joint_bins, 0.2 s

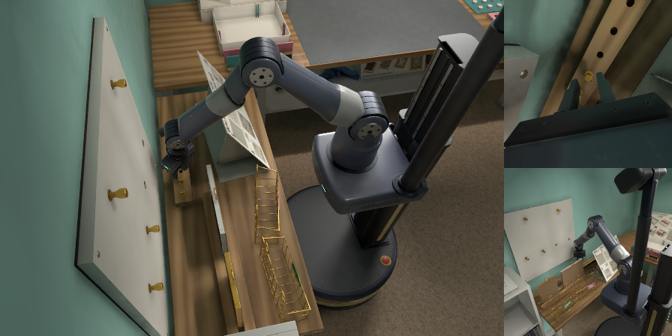R joints 8 61 69 -9 42 -137, 623 -102 93, 12 -12 -99, -71 -71 0, 32. Torso joints 514. Base. Camera 525 662 1136, -12 -57 -81, -98 20 0

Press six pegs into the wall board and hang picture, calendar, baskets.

128 129 127 128 128 128 74 128 128 128 128
